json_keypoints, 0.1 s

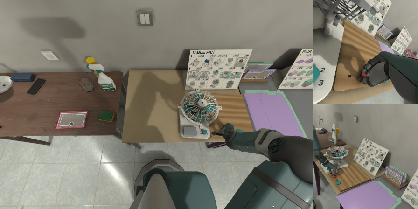R 381 429 31, 2 -1 -100, 60 80 0, 8, tips 15 34 125, 21 59 125, 4 55 126. Base. Head 90 65. Camera -60 234 884, 0 42 -91, 100 0 0
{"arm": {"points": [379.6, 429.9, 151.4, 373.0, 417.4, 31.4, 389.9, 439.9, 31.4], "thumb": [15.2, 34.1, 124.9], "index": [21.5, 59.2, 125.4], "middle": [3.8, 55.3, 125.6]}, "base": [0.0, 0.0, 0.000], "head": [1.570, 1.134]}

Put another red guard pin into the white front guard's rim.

{"arm": {"points": [379.7, 429.9, 151.2, 375.5, 420.7, 31.2, 387.5, 436.7, 31.2], "thumb": [16.1, 44.4, 121.7], "index": [20.4, 54.2, 123.5], "middle": [4.6, 53.6, 123.8]}, "base": [0.2, 0.0, 0.000]}
